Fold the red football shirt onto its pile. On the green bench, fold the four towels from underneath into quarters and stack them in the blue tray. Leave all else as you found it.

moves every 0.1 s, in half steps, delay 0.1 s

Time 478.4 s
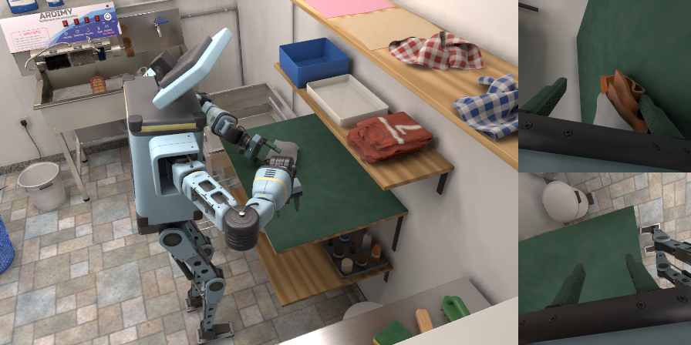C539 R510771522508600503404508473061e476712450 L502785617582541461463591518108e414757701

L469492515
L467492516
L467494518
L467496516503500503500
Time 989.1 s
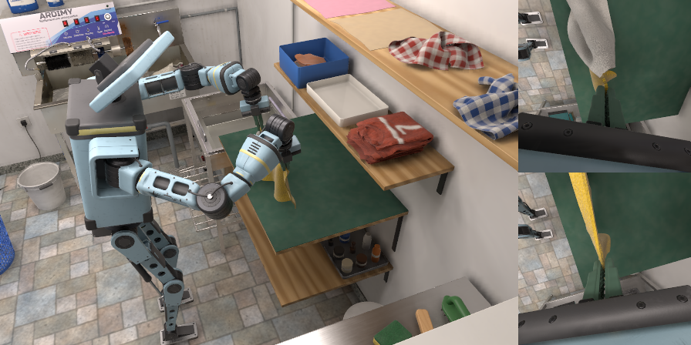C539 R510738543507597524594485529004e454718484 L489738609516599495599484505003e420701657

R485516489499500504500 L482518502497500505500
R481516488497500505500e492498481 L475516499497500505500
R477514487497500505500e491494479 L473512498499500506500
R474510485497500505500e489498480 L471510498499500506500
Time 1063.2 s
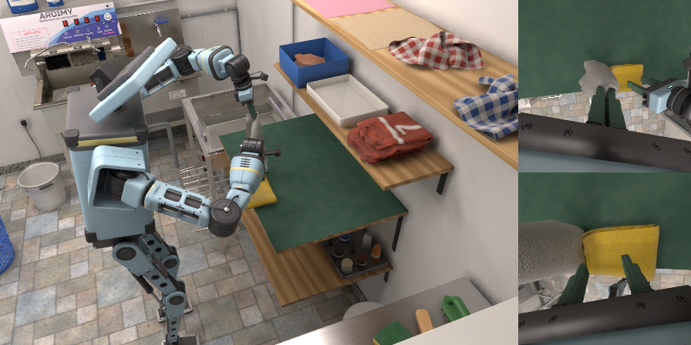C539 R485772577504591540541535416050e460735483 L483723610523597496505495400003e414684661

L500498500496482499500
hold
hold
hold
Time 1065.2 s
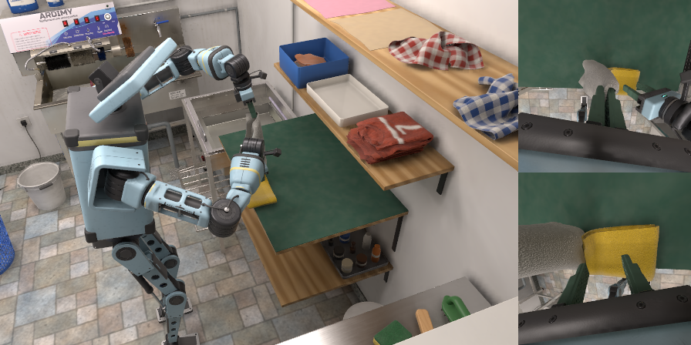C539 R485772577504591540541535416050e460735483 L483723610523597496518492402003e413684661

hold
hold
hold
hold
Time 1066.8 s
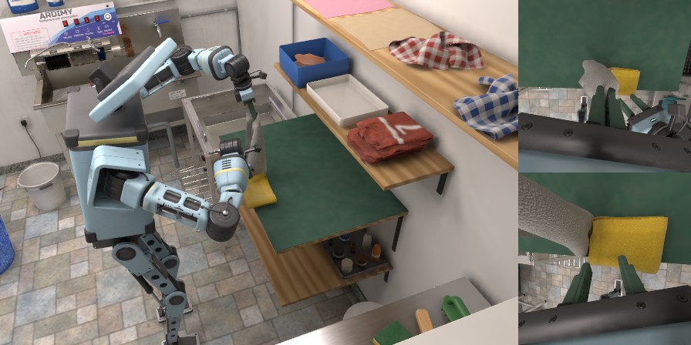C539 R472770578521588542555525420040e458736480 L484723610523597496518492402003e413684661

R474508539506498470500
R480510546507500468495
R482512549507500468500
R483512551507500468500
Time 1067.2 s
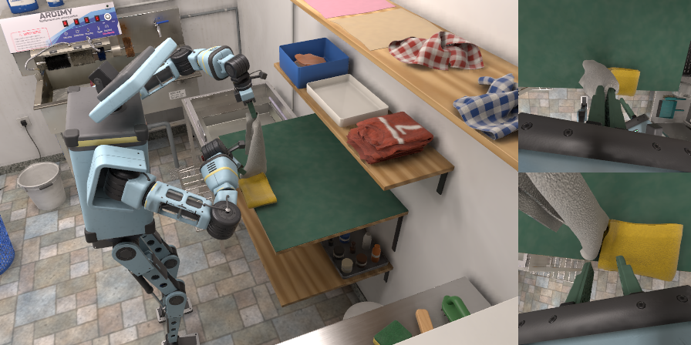C539 R466771586540579546561515422035e458740486 L484723610523597496518492402003e413684661

R484510549508500470500
R486508546508500472497e508494552
R486508540506500474500e534428558 Le500494498
R489506531503500479500e544374570
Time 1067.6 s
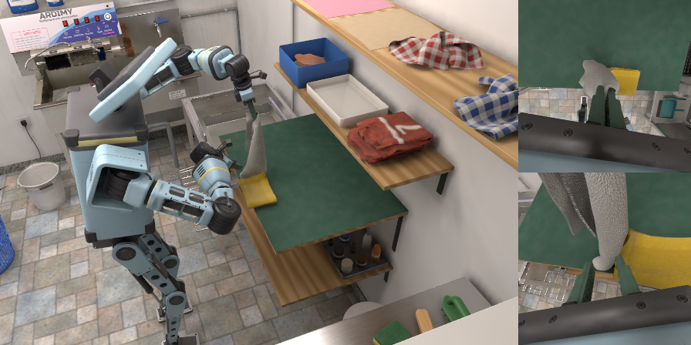C539 R463773597556566550563505422032e458744497 L484723610523597496518492402003e414684661

R496504517501500487500e529388557
R501504504e510446526
Re501488506
hold
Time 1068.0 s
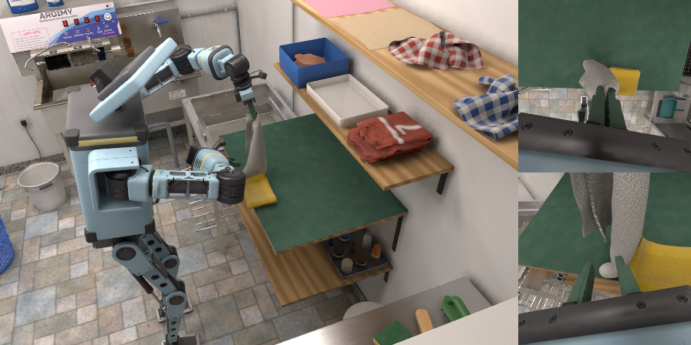C539 R461774601563558551563500422032e464724508 L483723610523597496518492402003e413684661

hold
hold
hold
R498500500
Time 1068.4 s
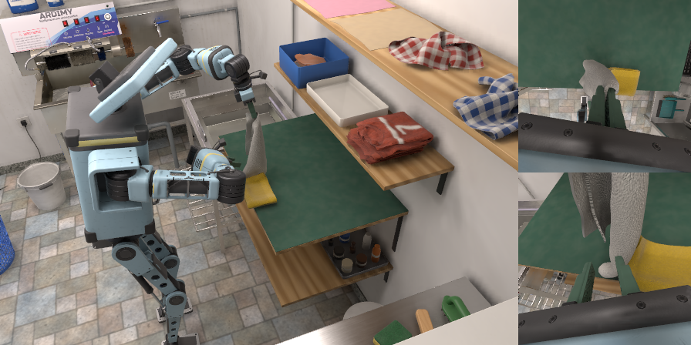C539 R461774601563559551563500422032e464724508 L484723610523597496518492402003e413684661

hold
hold
hold
hold
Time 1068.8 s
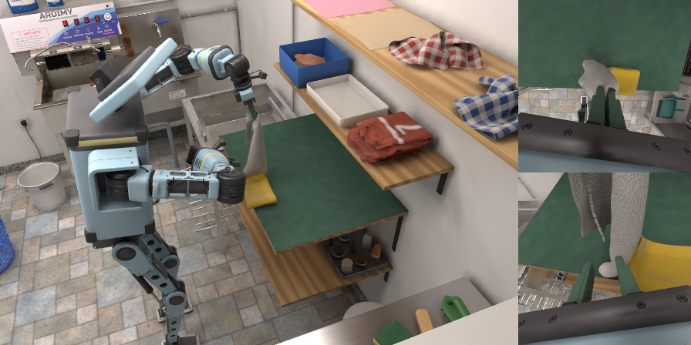C539 R461774601563559551563500422032e464724508 L484723610523597496518492402003e413684661

hold
hold
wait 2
R505502505502500498500e502480510
R513504511503500497497e503458522
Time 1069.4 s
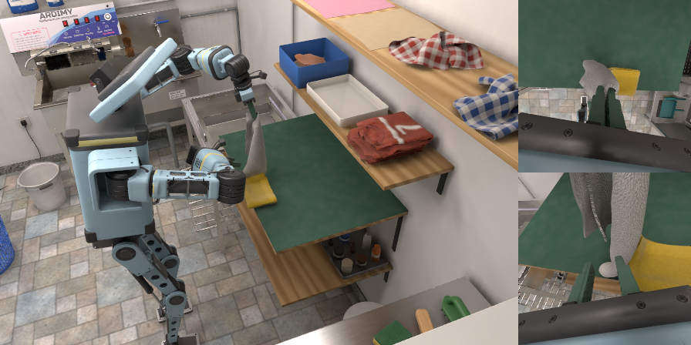C539 R461774601563559551563500422032e464724508 L484723610523597496518492402003e413684661

R523504519505500495500e502432538
R528508522506500492500e497412558
R530508524506500492500e488402572
R530506524505502493500e475404581
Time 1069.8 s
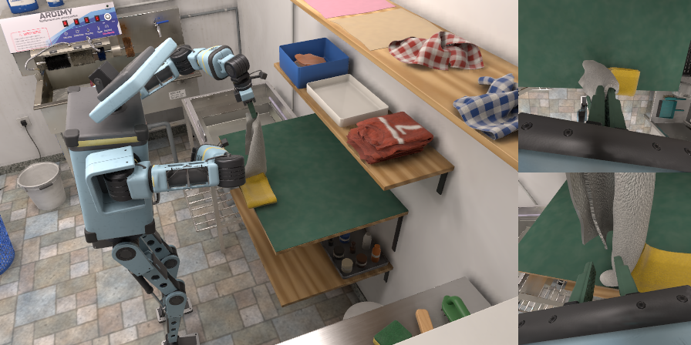C539 R465775605565554553563500423029e464711516 L484723610523597496518492402003e413684661

R530506524505502493500e461410589
R530504522506500492497e451422591
R525504519505500495500e451444575
R517504513503502495500e461468556
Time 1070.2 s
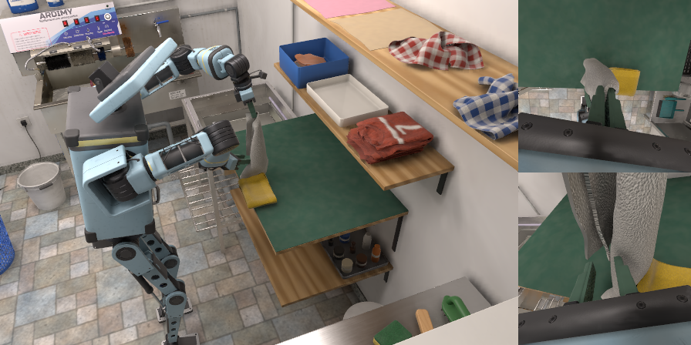C539 R472777610568547556563500423029e457692535 L484723610523597496518492402003e413683661

R510498506e478482530
R502504502500500500496e494496510
R502500500
hold
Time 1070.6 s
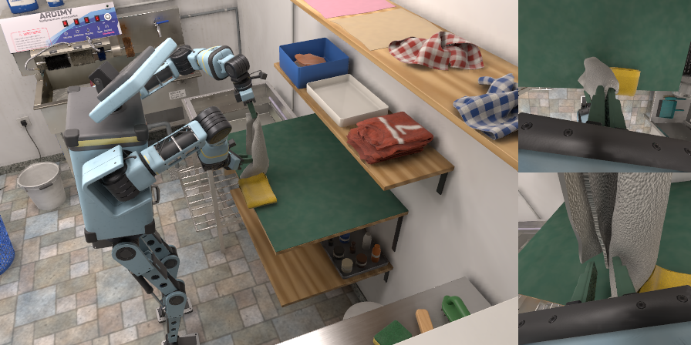C539 R474778612569545556563500422025e452688542 L483723610523597496518492402003e413684661

hold
hold
hold
hold
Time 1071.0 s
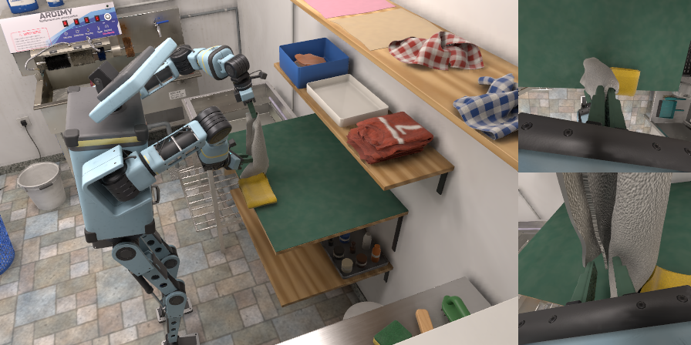C539 R474777612569545556563500422025e452687542 L484723610523597496518492402003e413683661

hold
hold
hold
hold
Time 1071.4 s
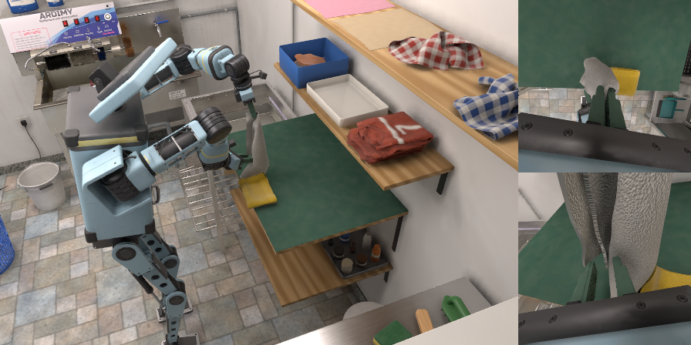C539 R474777612569545556563500422025e452687542 L484723610523597496518492402003e413683661

hold
hold
hold
R491496498500500500497
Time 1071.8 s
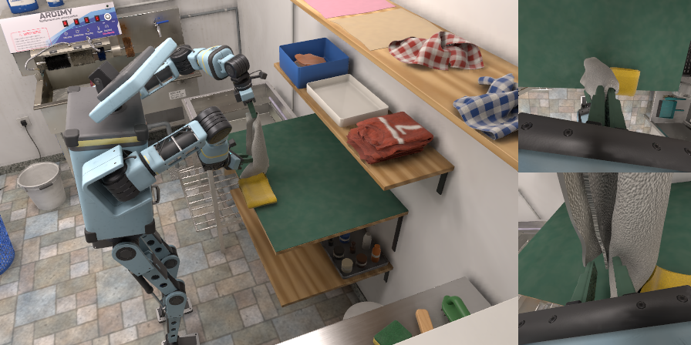C539 R474777612569545556563500422025e452687542 L484723610523597496518492402003e413683661

R485492495e506502490
R481492496e510506488
R479494499e508508490
R483496506e505510495
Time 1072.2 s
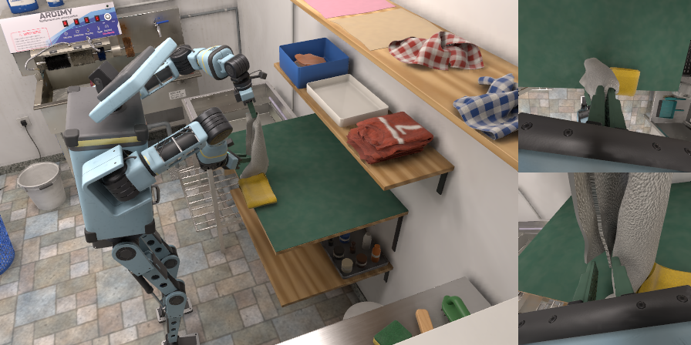C539 R472776611569545556563500422022e453688541 L484723610523597496518492402003e413683661

R488496511e505512497
R501502514500500500497e509516494
R511506514e510520492
R517506513e505514495
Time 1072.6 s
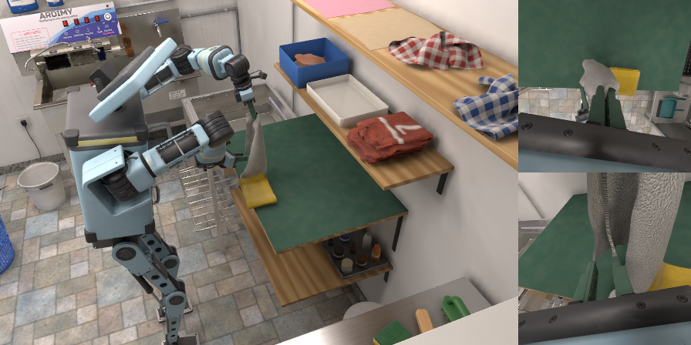C539 R470776613569546556563500422022e454690540 L483723610523597496518492402003e413684661

R516508509e502508500
R515506503
R511504493e498492500
R511500487e490476508
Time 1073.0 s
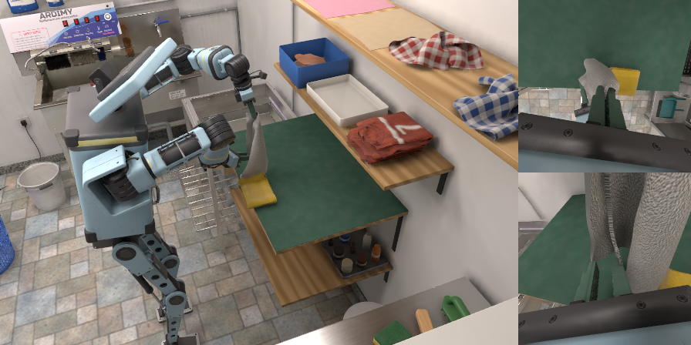C539 R473777615569545556563500422019e455693539 L484723610523597496518492402003e413684661

R511498487e483470516
R508500490e485476516
R505498495e490484510
R502500498e495494505
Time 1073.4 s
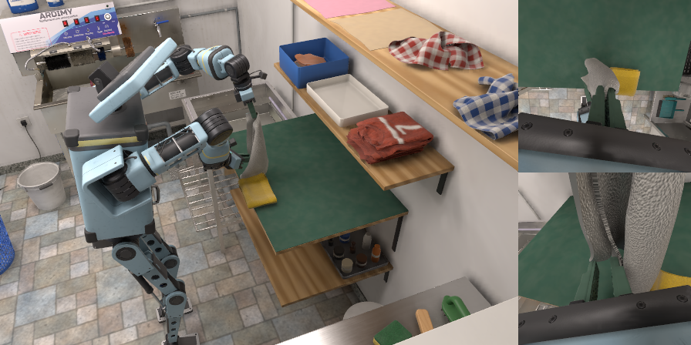C539 R475777612569545556563500422019e452688541 L483723610523597496518492402003e413683661

hold
hold
hold
hold
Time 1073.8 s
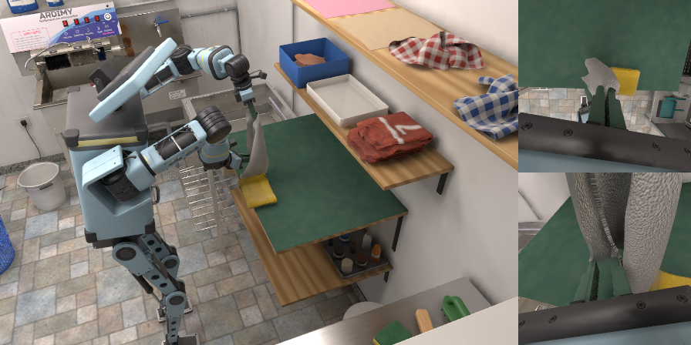C539 R476777612569545556563500422019e452687542 L484723610523597496518492402003e413683661

R500500500
hold
R497500497
R492498494500500500503
R490498490e495490505
R489500488e490488510
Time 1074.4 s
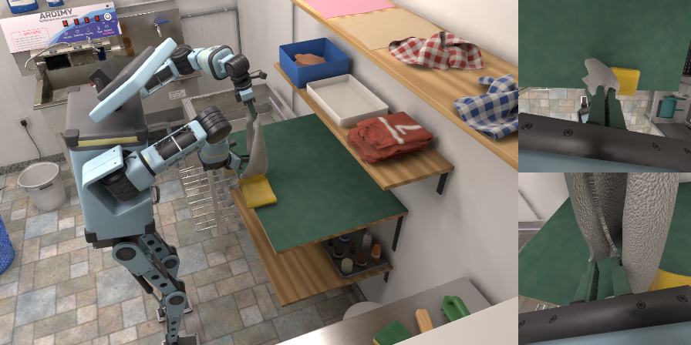C539 R475777612569545556563500422022e452687542 L484723610523597496518492402003e413683661

R492502492e490490508
R497500495e492492508
Re495496505
hold
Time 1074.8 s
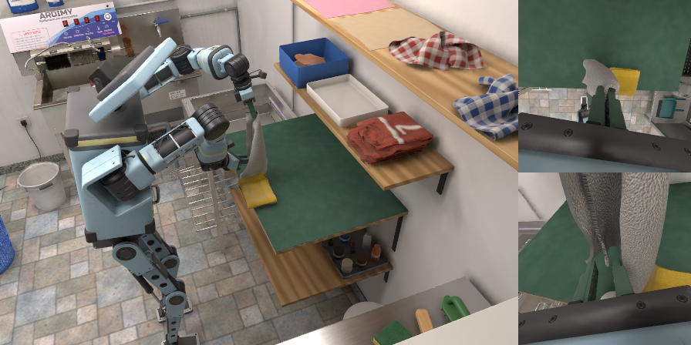C539 R473777610569545556563500422022e450684544 L483723610524597496518492402003e413683661

hold
R500500500
hold
hold
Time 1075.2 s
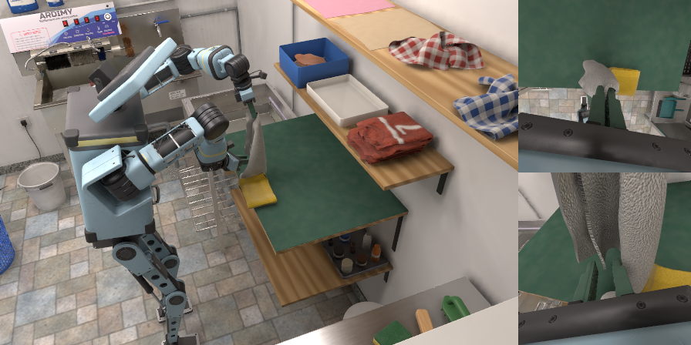C539 R473777609569545556563500422022e450685544 L484723610523597496518492402003e413683661

hold
hold
hold
hold
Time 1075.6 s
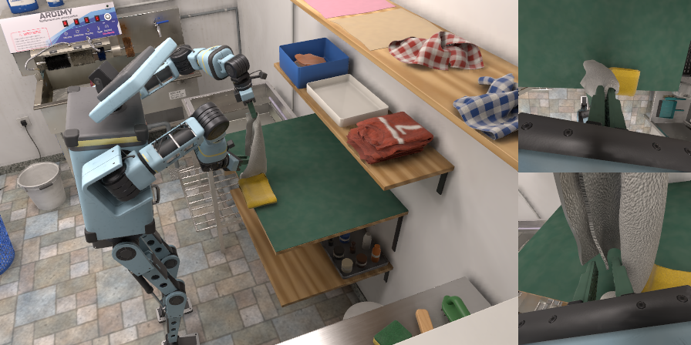C539 R473777610569545556563500422022e450684544 L484723610523597496518492402003e413683661

hold
hold
hold
hold
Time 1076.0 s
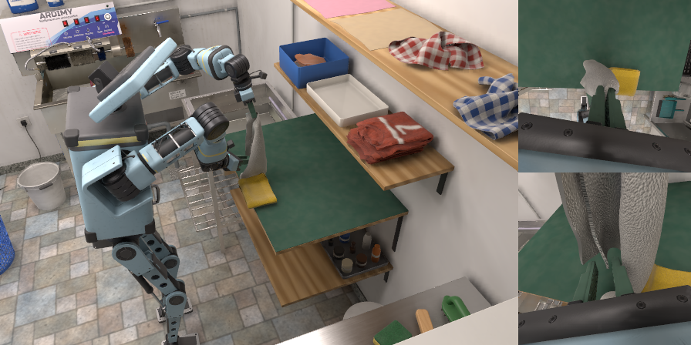C539 R473777610569545556563500422022e450684544 L484723610523597496518492402003e413683661

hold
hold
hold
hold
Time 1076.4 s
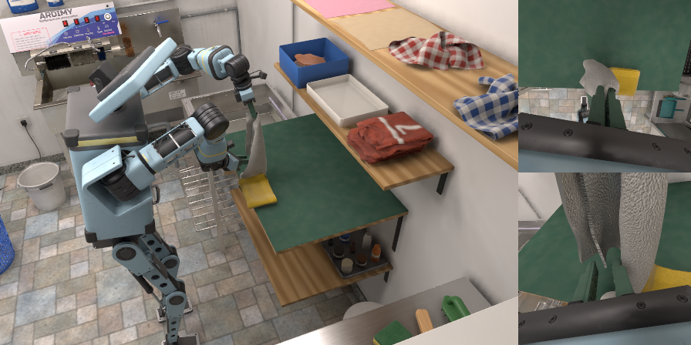C539 R473777610569545556563500422022e450684544 L484723610523597496518492402003e413683661

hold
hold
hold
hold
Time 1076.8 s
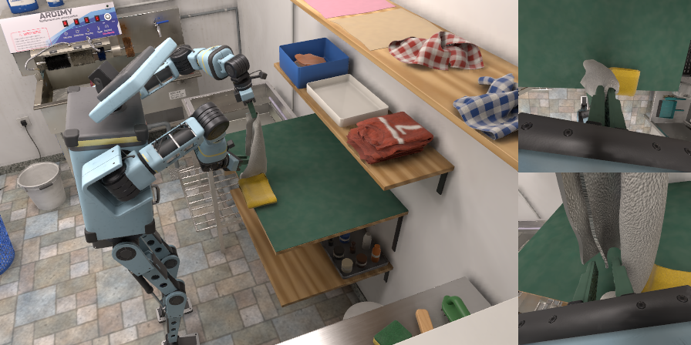C539 R473777610569545556563500422022e450684544 L484723610523597496518492402003e413683661

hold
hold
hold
R505502503
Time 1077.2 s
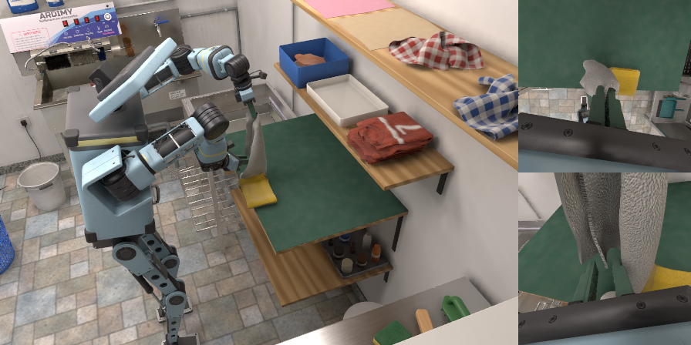C539 R473777610569545556563500422022e450684544 L484723610523597496518492402003e413683661

R510502508
R513504511
R515504513e499504506
R515504513e499506504
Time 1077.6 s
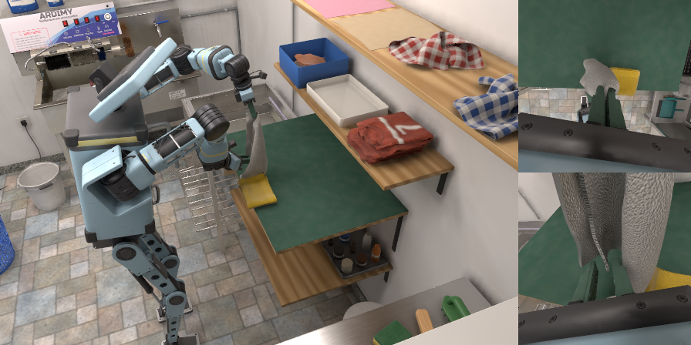C539 R475778611569545556563500422022e450685544 L484723610523597496518492402003e413683661

R513502511e502508500
R512500510500500500497
R507506505
R505502503
